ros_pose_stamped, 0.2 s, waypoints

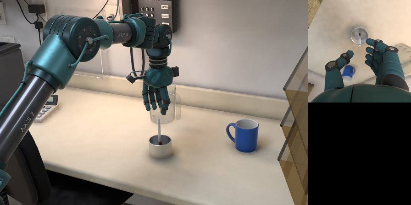R 725 -105 181, 0 0 -100, 66 75 0, 32, tips 0 -26 144, 35 24 146, 12 24 146, -12 24 146, -35 24 146. Camera -410 -696 765, 80 43 -41, 46 -89 -5
pose: {position: {x: 0.7253, y: -0.1047, z: 0.1810}, orientation: {x: 0.353, y: 0.936, z: 0.001, w: 0.000}}
gripper: {position: 0.0321}
thumb: {thumb_x: 0.0000, thumb_y: -0.0264, thumb_z: 0.1440}
index: {index_x: 0.0345, index_y: 0.0239, index_z: 0.1462}
middle: {middle_x: 0.0115, middle_y: 0.0239, middle_z: 0.1462}
ring: {ring_x: -0.0115, ring_y: 0.0239, ring_z: 0.1462}
little: {little_x: -0.0345, little_y: 0.0239, little_z: 0.1462}

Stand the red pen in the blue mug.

pose: {position: {x: 0.7243, y: -0.1046, z: 0.1590}, orientation: {x: 0.353, y: 0.936, z: 0.001, w: 0.000}}
gripper: {position: 0.0249}
thumb: {thumb_x: 0.0000, thumb_y: -0.0224, thumb_z: 0.1441}
index: {index_x: 0.0345, index_y: 0.0199, index_z: 0.1462}
middle: {middle_x: 0.0115, middle_y: 0.0199, middle_z: 0.1462}
ring: {ring_x: -0.0115, ring_y: 0.0199, ring_z: 0.1462}
little: {little_x: -0.0345, little_y: 0.0199, little_z: 0.1462}
